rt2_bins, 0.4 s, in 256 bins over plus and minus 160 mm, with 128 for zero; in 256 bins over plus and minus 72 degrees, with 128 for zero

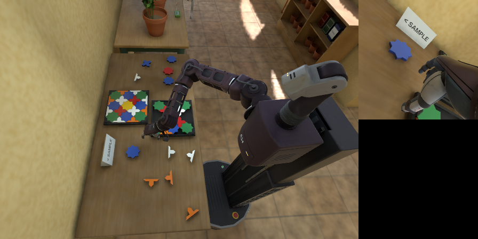R 488 -214 47, 0 0 -100, 98 -21 0, 49, tips 13 -3 104, 13 81 105, 6 36 61, -9 34 53, -18 33 48. Base. Camera 455 254 979, -12 -52 -85, -99 14 6

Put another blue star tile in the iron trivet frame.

0 192 162 122 128 128 115 100 128 128 128 128 128 128 128 128 128 128 128 129 128 128 129 128 128 128
